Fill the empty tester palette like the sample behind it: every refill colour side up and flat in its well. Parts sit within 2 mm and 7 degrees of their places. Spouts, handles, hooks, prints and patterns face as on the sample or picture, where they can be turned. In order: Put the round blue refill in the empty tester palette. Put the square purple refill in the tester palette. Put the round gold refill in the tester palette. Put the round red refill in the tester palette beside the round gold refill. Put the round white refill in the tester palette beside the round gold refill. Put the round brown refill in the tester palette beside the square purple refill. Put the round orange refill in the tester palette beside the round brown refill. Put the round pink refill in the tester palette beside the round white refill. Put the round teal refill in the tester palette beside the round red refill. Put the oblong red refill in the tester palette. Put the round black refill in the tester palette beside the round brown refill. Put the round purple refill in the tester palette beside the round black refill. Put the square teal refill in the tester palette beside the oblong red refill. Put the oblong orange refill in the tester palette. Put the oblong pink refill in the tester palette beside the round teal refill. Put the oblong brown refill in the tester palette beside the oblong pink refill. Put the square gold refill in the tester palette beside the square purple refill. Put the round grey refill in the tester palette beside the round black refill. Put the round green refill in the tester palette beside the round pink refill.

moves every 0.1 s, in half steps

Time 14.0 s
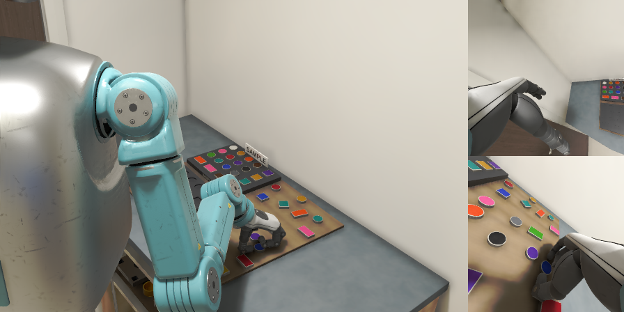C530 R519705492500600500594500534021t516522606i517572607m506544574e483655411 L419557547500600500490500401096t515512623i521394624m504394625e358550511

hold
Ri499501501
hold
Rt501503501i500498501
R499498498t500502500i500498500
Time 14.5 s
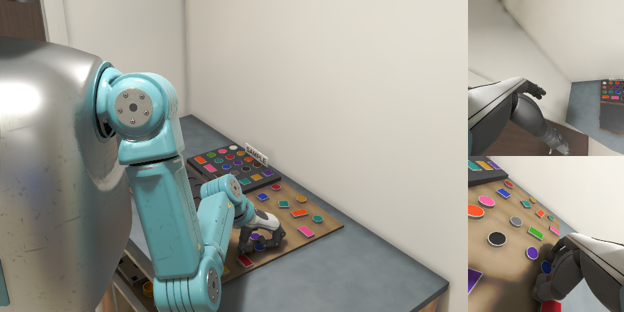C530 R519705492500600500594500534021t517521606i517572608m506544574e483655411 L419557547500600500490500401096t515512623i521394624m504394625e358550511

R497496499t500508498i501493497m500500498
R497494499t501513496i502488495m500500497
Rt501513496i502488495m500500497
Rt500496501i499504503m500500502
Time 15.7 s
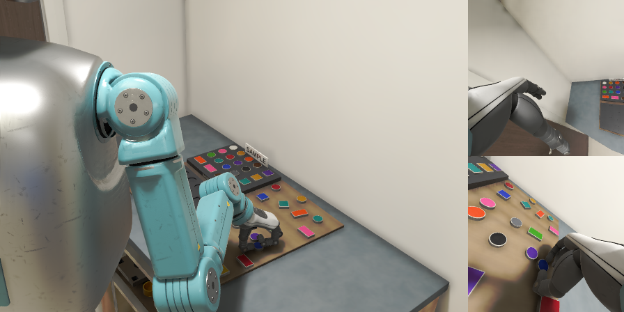C530 R518704492500600500594500534011t518528606i518565608m506543574e483655410 L419557547500600500490500401096t515512623i521394624m504394625e358550511

Ri501495500
Rt499498500i500499500
Rt500501499i501498499m500500499
Rt500504498i500497498m500500497
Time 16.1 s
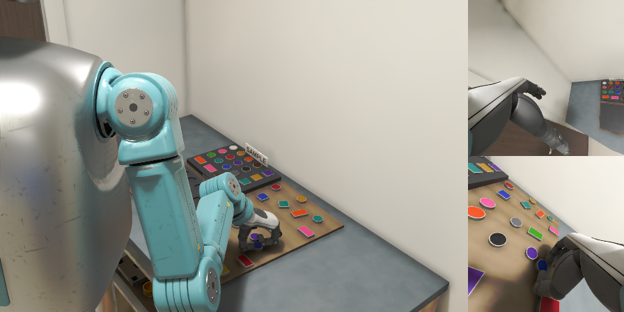C530 R518704492500600500594500534011t517527606i518563608m506543573e483655410 L419557547500600500490500401096t515512623i521394624m504394625e358550511

R500498500i500496497
R498490501t500505498i501493497m500500497
R493482508497498499500m500500497
R482474518497496499500m500500497
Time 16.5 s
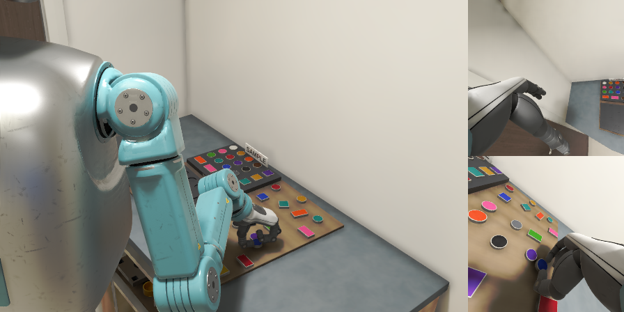C530 R517702493500600499594500534010t517529607i518563608m506544569e483655411 L419557546500600500490500401096t515512623i521394624m504394625e358550511

R468472530499488498500t500505498m500500497
R454472541499478498500
R445476552499470498500m500500497
R438480560499464498500
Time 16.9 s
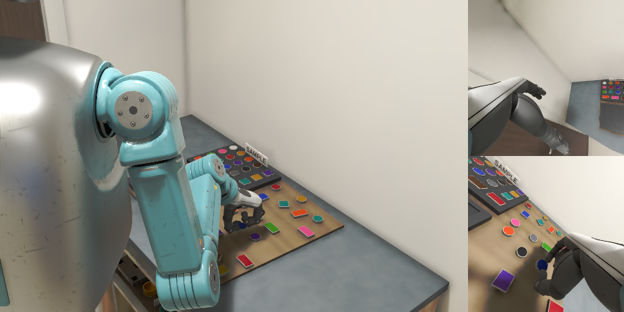C530 R507696502502600499587499550010t517529607i518563608m506544566e483657416 L419557547500600500490500401096t515512623i521394624m504394625e358550511

R433484563499462498500m500500497
R431488564499460498500
R431492564499460498500e510504547
R431494564499460498500t500505497m500501499e509502549
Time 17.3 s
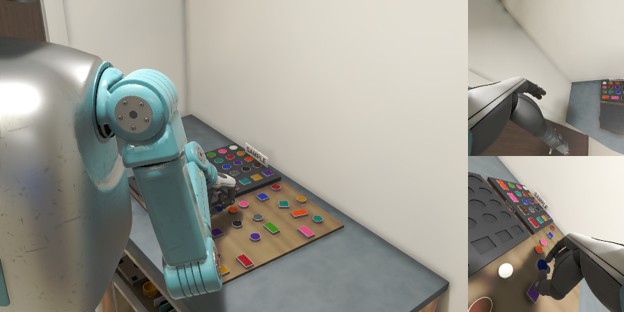C530 R495694513504600499572498570010t517529607i518563608m506544564e484658425 L419557547500600500490500401096t515512623i521394624m504394625e358550511

R431496564499460498500e504502552
R429498564499460498500e498500555
R429500564499462498500
R431502564499462498500
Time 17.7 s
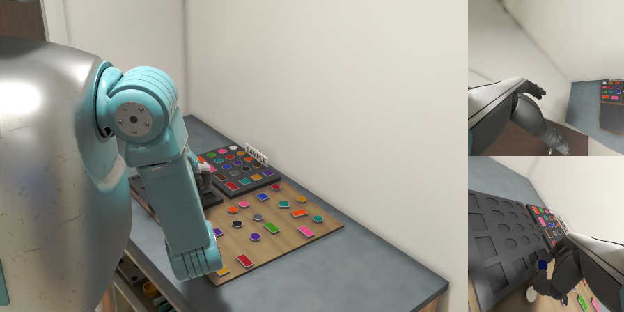C530 R478694528507600499546498589010t517529607i518563608m506545563e484658436 L419557547500600500490500401096t515512623i521394624m504394625e358550511

R433504563499460498500
R435504562499460498500
R439506557499460498500
R446510549499460498500
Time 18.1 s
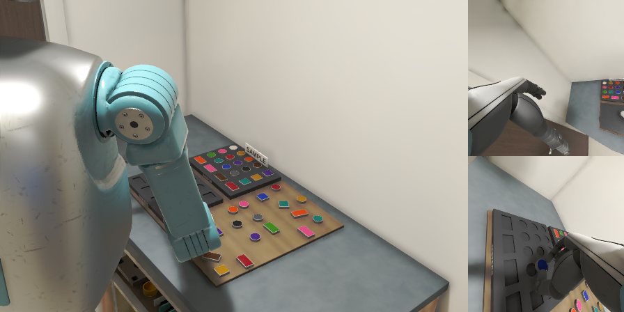C530 R465695541509600500519499598010t517529607i518563608m506545563e482657448 L419557547500600500490500401096t515512623i521394624m504394625e358550511

R457512539499462498500
R466514530499464498500
R477514521499470498500
R487512513500480500500
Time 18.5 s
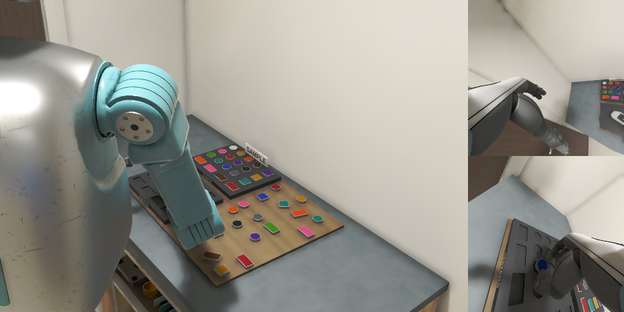C530 R459698547511599501495500600010t517529607i518563608m506545563e483655455 L419557547500600500490500401096t515512623i521394624m504394625e358550511

R494510505500488500500
hold
hold
R500500500
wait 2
R505502502
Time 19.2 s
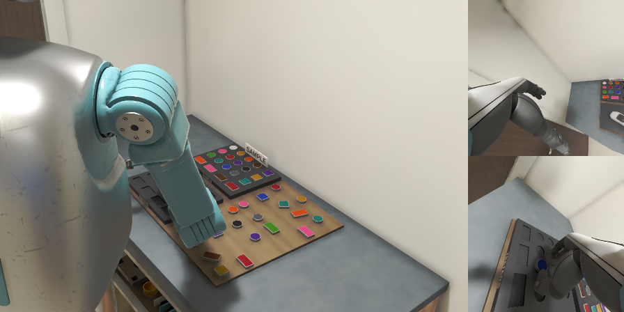C530 R458699547511599501492499600010t517529607i518563608m506545563e484654456 L419557547500600500490500401096t515512623i521394624m504394625e358550511

R511504504497500499500
R510504502
R504504500
R499504498
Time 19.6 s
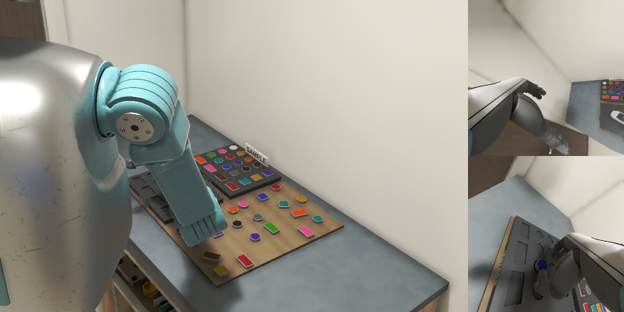C530 R460699547511599500492501600010t517529607i518563608m506545563e485654456 L419557547500600500490500401096t515512623i521394624m504394625e358550511

R497504499
R497506499
R498506501
R500504500
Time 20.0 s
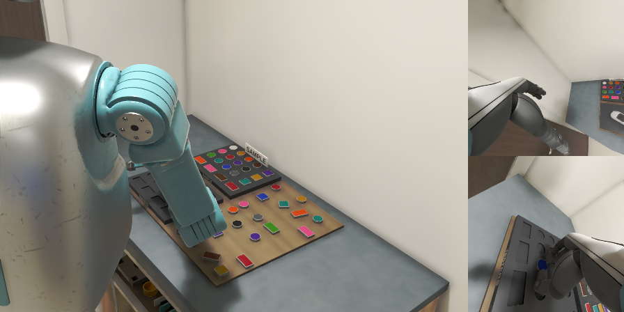C530 R459701547511599500492501600010t517529607i518563608m506545563e484654456 L419557547500600500490500401096t515512623i521394624m504394625e358550511

R500502500
hold
hold
hold
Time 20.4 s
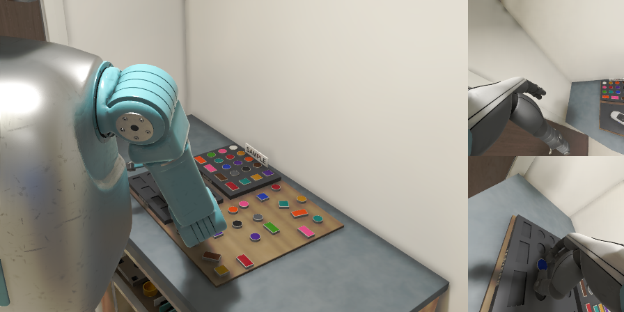C530 R459701547511599500492501600010t517529607i518563608m506545563e484654456 L419557547500600500490500401096t515512623i521394624m504394625e358550511

R500500500499500503500t500503498i501497499
R500500500500500504500t500500501i500499500
R502500499500500504500t500499500i500501500
R502496499500500504500t500498500i500502500
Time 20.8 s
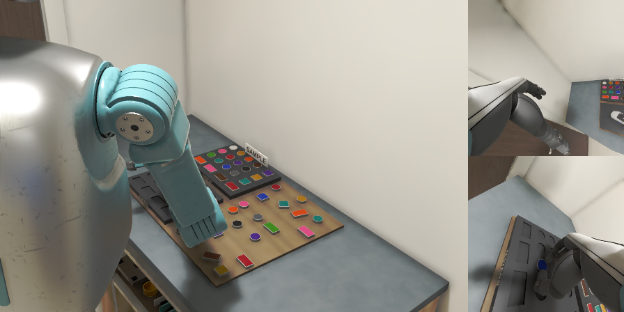C530 R459701547509600500492501600010t517528608i518563608m506545563e485654456 L419557547500600500490500401096t515512623i521394624m504394625e358550511

R504488498500500504500t500497500i500503500
R505480493t500495500i499506500m500499504
R516474479t500497499m500499507
R529470463500496500500m500499507
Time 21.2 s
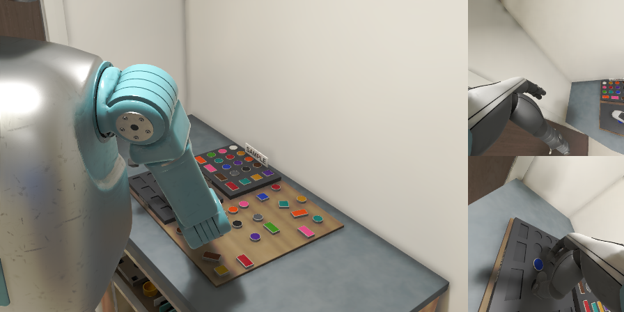C530 R461697545507600500492500600017t517524607i517569608m506544567e487654454 L419557547500600500490500401096t515512623i521394624m504394625e358550511

R544472445498490501500i500501499m500500506
R556478429499486503500i500500499m500500504
R564488419499480503500m500500503
R567496415499472503500
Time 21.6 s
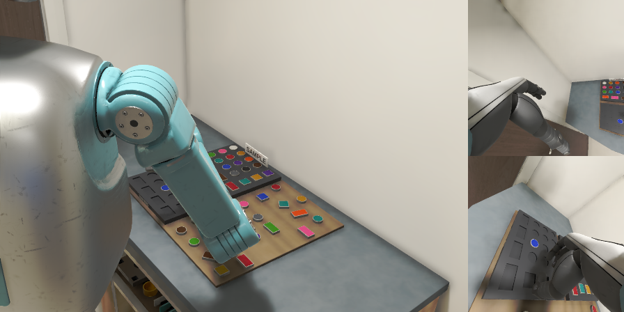C530 R472693532505600501482500598018t517524606i517570607m506543573e501651441 L419557547500600500490500401096t515512623i521394624m504394625e358550511

R567502415497466504500
R565508416496464506500
R562514422498464505500
R555518432498466505500
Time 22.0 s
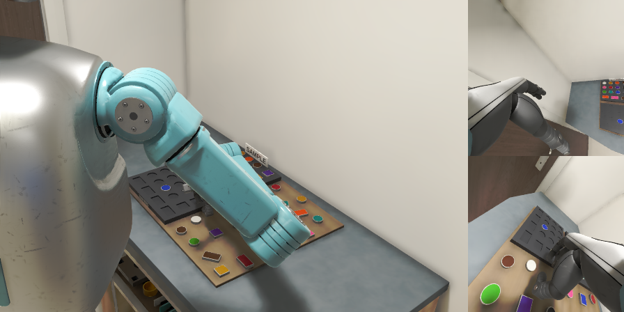C530 R485694514502600501458500591017t517524606i517570607m506543574e520637426 L419557547500600500490500401096t515512623i521394624m504394625e358550511

R542522445497472504500
R531524460497480504500
R519524475499486503500
R512518487
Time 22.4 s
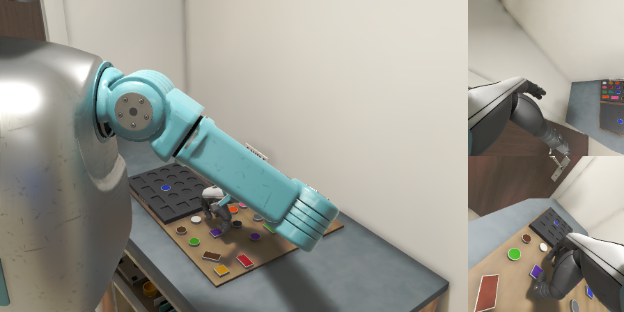C530 R492699505500600500444500583017t517524606i517570607m506543574e528627422 L419557547500600500490500401096t515512623i521394624m504394625e358550511

R504510496500496500500
hold
hold
hold
hold
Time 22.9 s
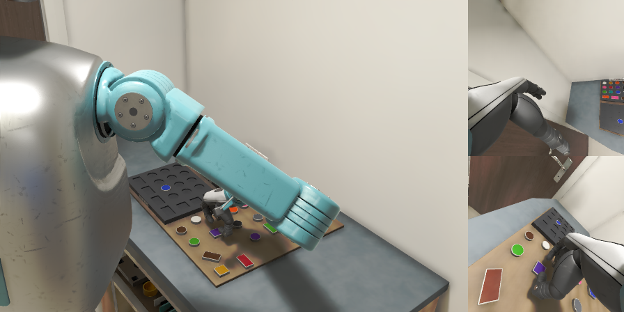C530 R493700505500600500442500582017t517524606i517570607m506543574e528626423 L419557547500600500490500401096t515512623i521394624m504394625e358550511

R498506501
R496514500498502501500
R496518500
R497520499
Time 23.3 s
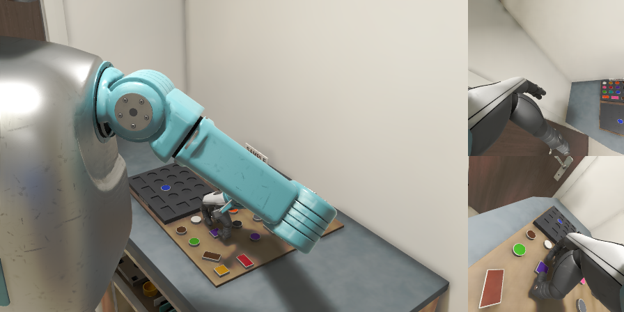C530 R492703505500600499443500582017t517524606i517570607m506543574e527628423 L419557547500600500490500401096t515512623i521394624m504394625e358550511

R500516500
R500510500
hold
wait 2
Rt500505500i500495500
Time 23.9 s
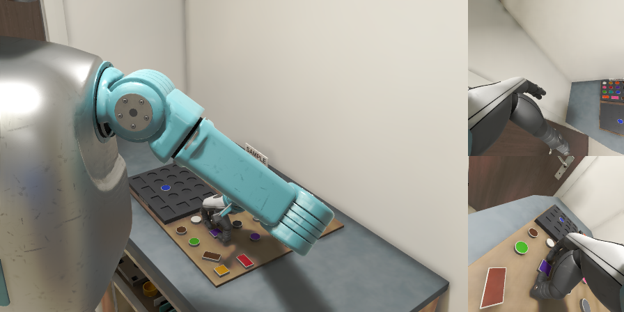C530 R492704505500600499443500582017t517524606i517570607m506543574e526629423 L419557547500600500490500401096t515512623i521394624m504394625e358550511

hold
Ri500495500
Ri500495500
Rt500498500i500499500
Rt500501499i500498499m500500499
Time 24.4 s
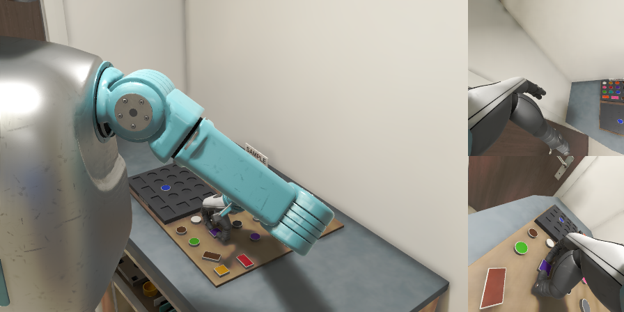C530 R492704505500600499443500582012t517527607i517564608m506543574e526629423 L419557547500600500490500401096t515512623i521394624m504394625e358550511

Rm500500497
hold
R500494500t501504499i501495499m500500497
R499484503i501494498m500500497
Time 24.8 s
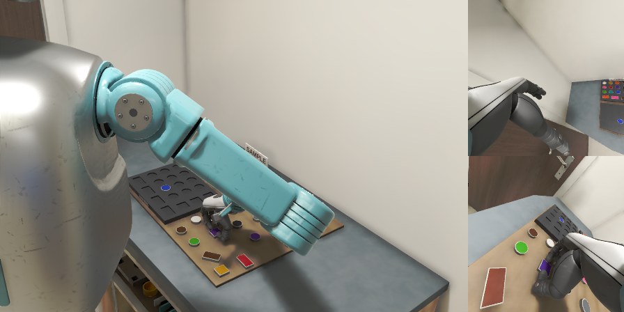C530 R492704505500600499443500582011t517528606i518565608m506543571e527629423 L419557547500600500490500401096t515512623i521394624m504394625e358550511

R497470517t500505498m500500497
R494458537502500499500t500506497i501493497m500500497
R491456563m500500497
R487464589504500498500m500500497
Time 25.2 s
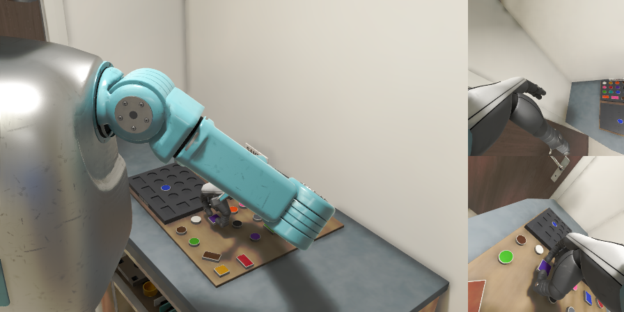C530 R491697512500600500443500582011t518528607i517564608m506543567e527629428 L419557546500600500490500401096t515512623i521394624m504394625e358550511

R483478605505500497500
R482492603507500496500m500501498
R485506590509500496500
R487516572510500497500
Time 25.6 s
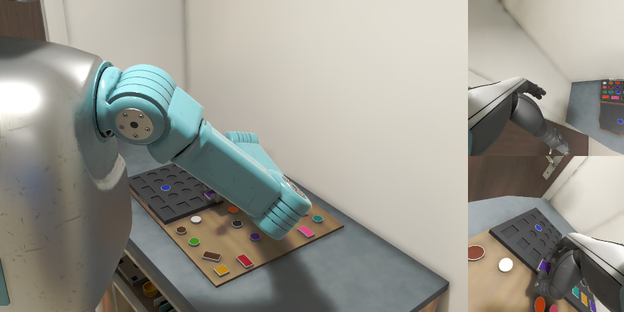C530 R488694533502600504443498582011t518528607i517564608m506544564e519637443 L419557547500600500490500401096t515512623i521394624m504394625e358550511

R491520549
R496520527504502498500m500501499
R497516513
R499508503502500499500
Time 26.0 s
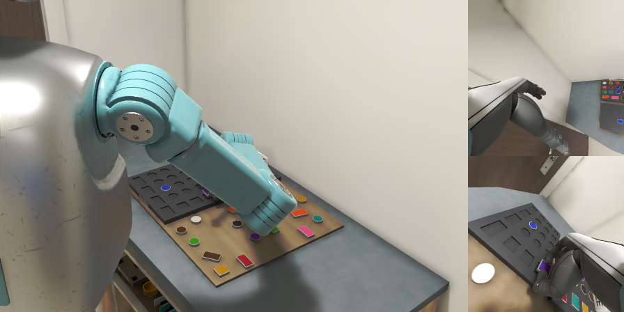C530 R486698540503600507443496582012t518528607i517564608m506545563e515640449 L419557547500600500490500401096t515512623i521394624m504394625e358550511

R500502500
hold
hold
hold
R503504501499498503500
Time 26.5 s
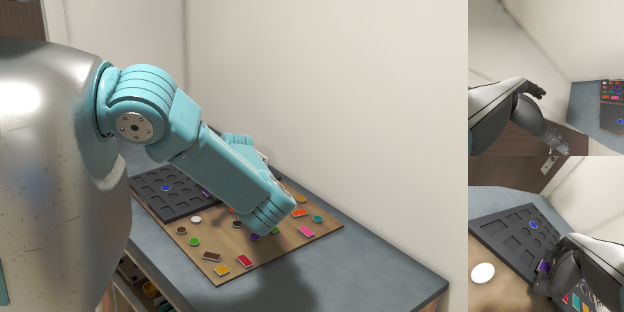C530 R486699540503600508443495582012t518528607i517564608m506545563e515640449 L419557547500600500490500401096t515512623i521394624m504394625e358550511

R504508503500494504500
R503508501500496504500
R500506500
R499504498
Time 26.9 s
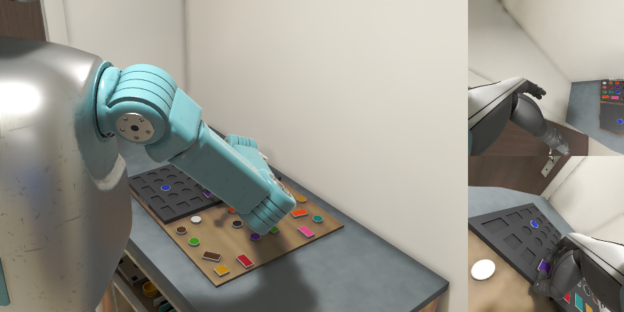C530 R487700540501600508441494581012t518528607i517564608m506545563e515640450 L419557547500600500490500401096t515512623i521394624m504394625e358550511

R500504496
R500504496
R500506500
hold
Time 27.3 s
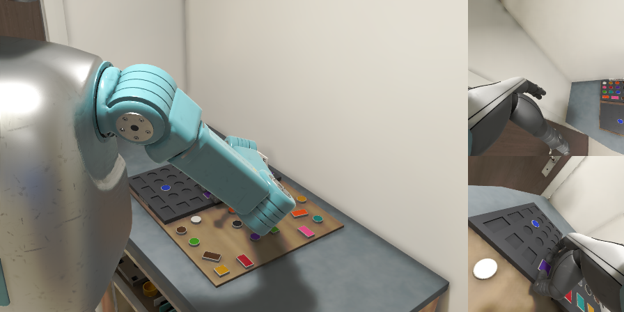C530 R487701540501600508441494581012t518528607i517564608m506545563e514640449 L419557547500600500490500401096t515512623i521394624m504394625e358550511

R500504500
hold
hold
hold
R500502500499500503500t500503499i501496498
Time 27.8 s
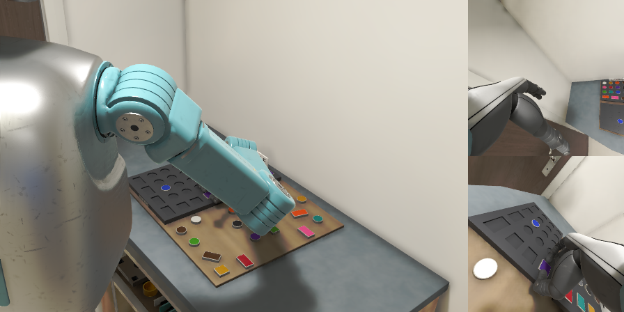C530 R487701540501600508441494581012t518528607i517565608m506545563e514640449 L419557547500600500490500401096t515512623i521394624m504394625e358550511

R500500500497500504500t500500501i500499500
R500500500496498504500t500499500i500501500
R501498502496498506500t500498500i500502500
R503492501t500497500i500503500
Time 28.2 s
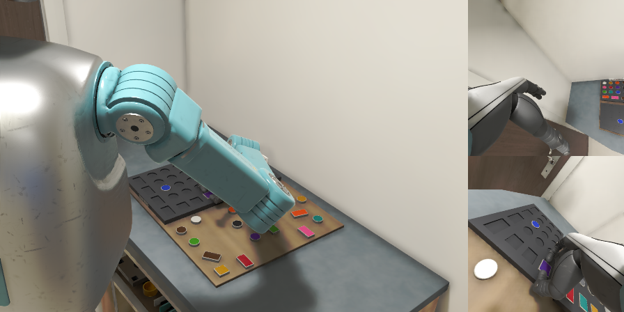C530 R486701540497600505441494581014t518527607i517566608m506545563e514640450 L419557547500600500490500401096t515512623i521394624m504394625e358550511

R507484501500502500500t499496500i499505500m500499503
R521476501500504500500t499498499i499503499m500500506
R534472501500510500500m500500506
R552474501500520500500m500500506
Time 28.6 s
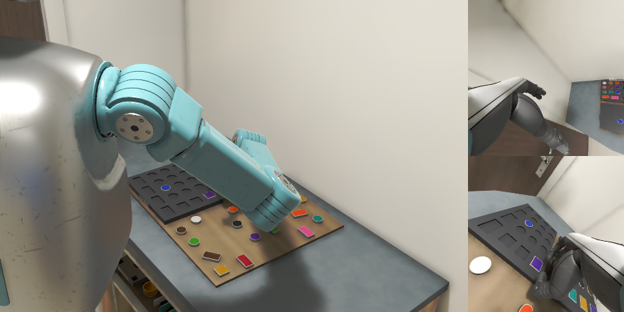C530 R492696540497600505445494584018t517524606i517569608m506545569e517638449 L419557547500600500490500401096t515512623i521394624m504394625e358550511

R570478501497530499500m500499505
R583482501497536499500m500499504
R590488502498538501500
R593494503498540501500
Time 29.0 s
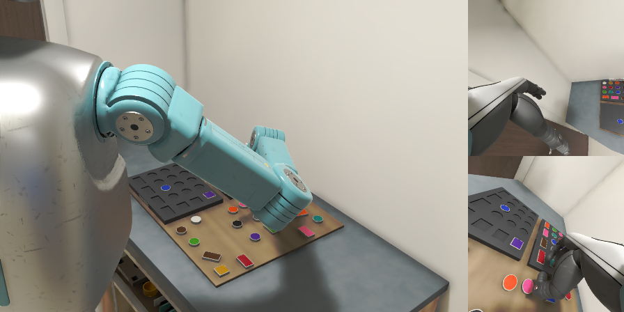C530 R509693540498600504468495595017t517524606i517569608m506544574e521635446 L419557547500600500490500401096t515512623i521394624m504394625e358550511

R595498502497540499500m500500501
R595500502497540499500
R595504502497540499500
R591508504497540499500
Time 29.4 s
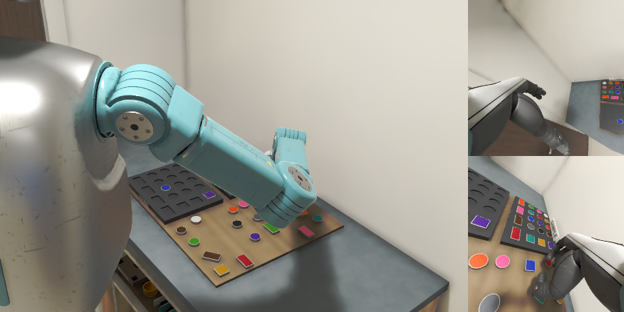C530 R527693541499600503493497600017t517524606i517569608m506544574e523633445 L419557547500600500490500401096t515512623i521394624m504394625e358550511

R587512504497538499500
R577516502497538499500
R566516503499540498500
R552520501499540498500
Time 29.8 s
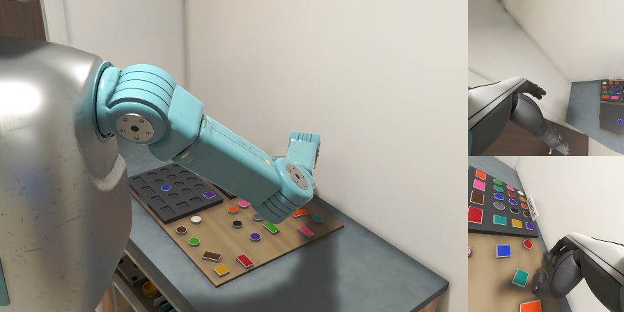C530 R544696541499600501525499597017t517524606i517570608m506544574e522633449 L419557547500600500490500401096t515512623i521394624m504394625e358550511

R537520502499536498500
R522518500497528499500
R512514501497520499500
R504508500499510498500
